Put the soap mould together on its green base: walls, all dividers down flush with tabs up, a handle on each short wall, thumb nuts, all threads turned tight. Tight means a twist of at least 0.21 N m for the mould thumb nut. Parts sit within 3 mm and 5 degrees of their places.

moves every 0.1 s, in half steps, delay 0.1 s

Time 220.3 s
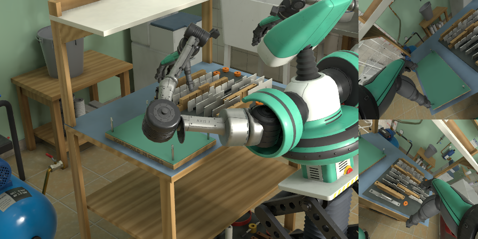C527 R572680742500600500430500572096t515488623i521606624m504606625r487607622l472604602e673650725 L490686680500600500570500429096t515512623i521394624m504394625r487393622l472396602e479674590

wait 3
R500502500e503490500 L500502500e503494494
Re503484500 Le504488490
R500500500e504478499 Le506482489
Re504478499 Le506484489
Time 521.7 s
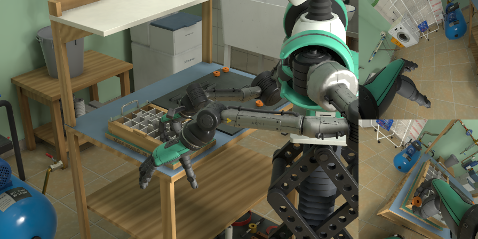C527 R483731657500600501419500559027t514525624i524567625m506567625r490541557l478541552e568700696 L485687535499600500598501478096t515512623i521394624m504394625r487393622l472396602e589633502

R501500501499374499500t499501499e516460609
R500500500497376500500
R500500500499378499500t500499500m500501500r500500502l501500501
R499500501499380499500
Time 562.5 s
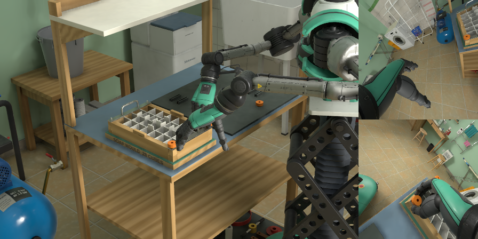C527 R516731691500600503478503403028t515526624i524568625m506569625r490540565l479539559e586684765 L507686577499600499598501478096t515512623i521394624m504394625r487393622l472396602e610633543

R500496497496418499500t500505500i499500500m501500500
R500496497497464500500t500504499i499499500m500499499
R501498499t500509497i499497499m500497498r500500497l500500498
Rt500512496i500494498m499495498l500500497
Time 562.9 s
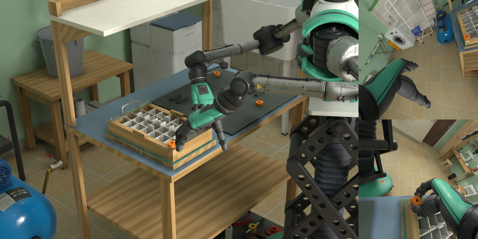C527 R515731691500600501525501403025t516527625i523567626m507567625r490540566l479539560e576680758 L506687577499600500598500478096t515512623i521394624m504394625r487393622l472396602e610633543

R501498499501506499500t499508498i500496499m500497499r500500497l501500497
R500500497501544499500r500500497l501501497
R500500497501592499500
R503500497500616500500t501509498r499500497l500500498
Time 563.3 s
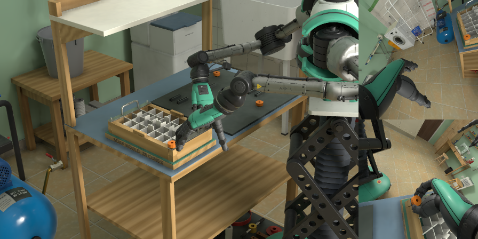C527 R515731691501600502505502400024t514527624i524566625m507566625r491540562l479540555e577681760 L506687577499600500598500478096t515512623i521394624m504394625r487393622l472396602e610633543

R501498499500620503500t501511497m500497499r499500497l500500498e572530527
R501500499500618503500t502512497l500500498
R500500497500618503500t503512497i499496499m499495499r500501498l500501498
R500500497501620501500r500501498
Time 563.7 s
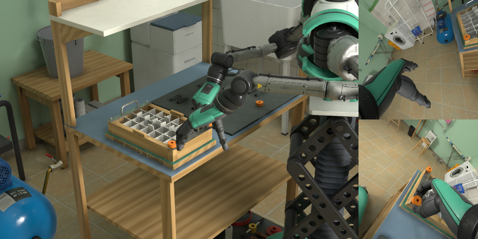C527 R516731691501600502429502430023t513528624i524566625m507566625r490540559l479540553e591687765 L507686577499600500598501478096t515512623i521394624m504394625r487393622l472396602e610633543

R499498499501624501500l500501499
R499500499501626501500
R499500499501626501500t502510498i500497499m500496499r500501499l500501499
R500498500503626500500t501505499i500498499m500498499
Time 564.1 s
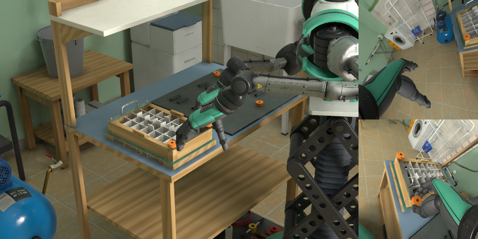C527 R516731691501600500400501509023t514528624i523566625m506566625r490541557l478541552e597698752 L507686577499600500598501478096t515512623i521394624m504394625r487393622l472396602e610633543

R500498500504622501500t499500500i500501500m500501500r500500501l500499500
R500498500504554501500t500499500r500499501l500499501
R500500500503460500500t500499500i500502500m500502500
R500500503501398499500t501498500i500502500m500502500e516484603
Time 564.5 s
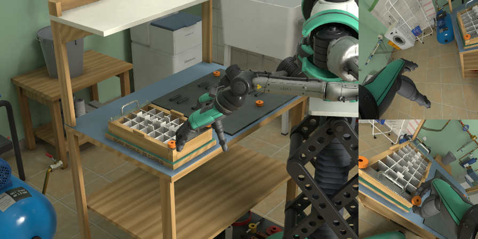C527 R515730690500600501420500560026t514526624i524567625m506568625r490541557l478541552e595703732 L506687576499600500598501478096t515512623i521394624m504394625r487393622l472396602e610633543

R501500504501378499500
R501500501500374500500
R500500500499374499500t500499500r500500501l501500501
R500498500499378499500r500500502l501499504
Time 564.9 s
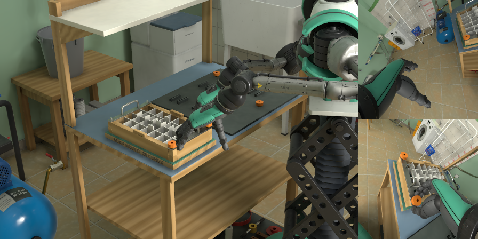C527 R516731691501600502402501479030t514525624i524569625m506570625r490541558l478541552e597698753 L507686577499600499598501478096t515512623i521394624m504394625r487393622l472396602e610633543

R500498500496380499500t501499500i500501500r500501505l500499503
R499498501496382499500r500500504
R497496503496382499500l500500502
R499498501497380497500t500505500i500496500m501495500r500499504l501499504
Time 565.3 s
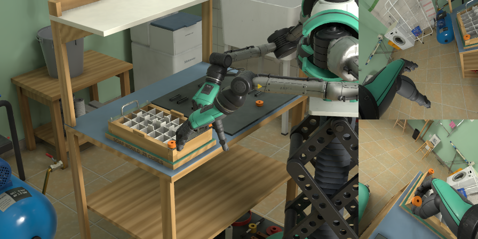C527 R516731691500600503451502413031t515524624i524570625m506570625r490541562l478540555e591687766 L507686577499600500598501478096t515512623i521394624m504394625r487393622l472396602e610633543

R499498499497378497500
R500496497497428500500t500505500i500496500m500495500
R500498497497520500500t500499500i500496500m500500499
R501500501500592500500t500502499i500501500m500499499
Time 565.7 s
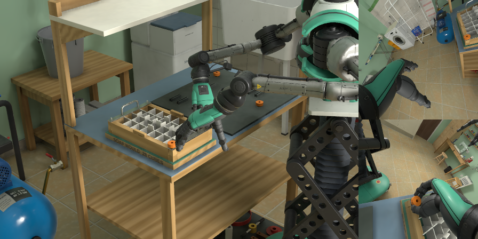C527 R515731691500600502510502400025t516526625i524566625m506565626r490540566l479539559e578681760 L506687577499600500598500478096t515512623i521394624m504394625r487393622l472396602e610633543

R503500503500616500500t500508498i500499499m500497499r500500499
R503498500499620501500t502512497i499497499m500495499r500500497l500501498
R499500499500620503500t502512497i499495499m499492498l501500497
R499500499501620501500m499491497r500500497l501501497e544554462
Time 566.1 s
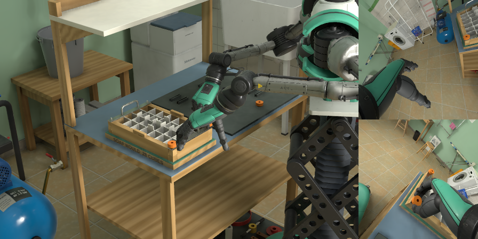C527 R516731691501600501435502424023t515528624i524566625m507567626r490540564l479539558e590685767 L507686577499600500598501478096t515512623i521394624m504394625r487393622l472396602e610633543

R499498499501622501500r500500497l501501497
R499498501501624501500r500500497
R499498501501626501500r500500497l500500498
R499498501503626500500t500507499i500497500m500495499r500500499l500500499
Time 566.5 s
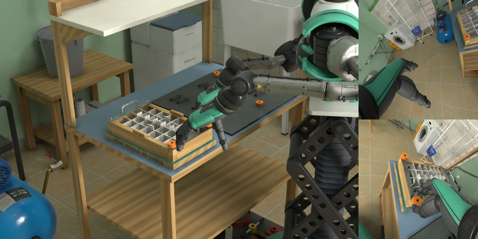C527 R516731691501600500400501500023t516528624i523565625m506566625r490540560l479540555e597696756 L507686577499600500598501478096t515512623i521394624m504394625r487393622l472396602e610633543

R500498500503626500500t500501500i500499500m500499500r500500501l500500501
R501498499504590501500t499500500i500501500m500501500e476510411
R501500499503498500500t500499500i500502500m500502500
R500500503503418500500t500498500i500502500m500502500
